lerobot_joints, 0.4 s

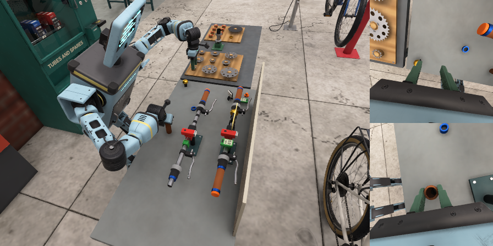R joints 113 42 -94 128 -96 56 -5, 384 -42 89, 0 51 -86, 100 0 0, 30. L joints 153 71 -111 114 -75 96 42, 430 378 221, 0 -1 -100, 1 -100 1, 46. Torso joints 390. Base. Camera 801 -831 987, -25 65 -72, 95 30 -6
{"right_j1.pos": 112.8, "right_j2.pos": 41.7, "right_j3.pos": -94.4, "right_j4.pos": 127.5, "right_j5.pos": -95.7, "right_j6.pos": 55.6, "right_j7.pos": -4.7, "right_grip.pos": 28, "left_j1.pos": 152.8, "left_j2.pos": 71.5, "left_j3.pos": -111.3, "left_j4.pos": 114.1, "left_j5.pos": -75.4, "left_j6.pos": 96.0, "left_j7.pos": 42.1, "left_grip.pos": 42, "t1.pos": 389.7, "forward.pos": 0.0, "left.pos": 0.0, "turn_left.pos": 0.0}

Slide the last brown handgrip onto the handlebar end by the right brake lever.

{"right_j1.pos": 116.1, "right_j2.pos": 49.5, "right_j3.pos": -90.8, "right_j4.pos": 129.3, "right_j5.pos": -86.9, "right_j6.pos": 57.8, "right_j7.pos": -9.8, "right_grip.pos": 0, "left_j1.pos": 153.0, "left_j2.pos": 71.4, "left_j3.pos": -111.2, "left_j4.pos": 114.2, "left_j5.pos": -75.3, "left_j6.pos": 96.2, "left_j7.pos": 42.2, "left_grip.pos": 42, "t1.pos": 388.8, "forward.pos": 0.0, "left.pos": 0.1, "turn_left.pos": 0.0}
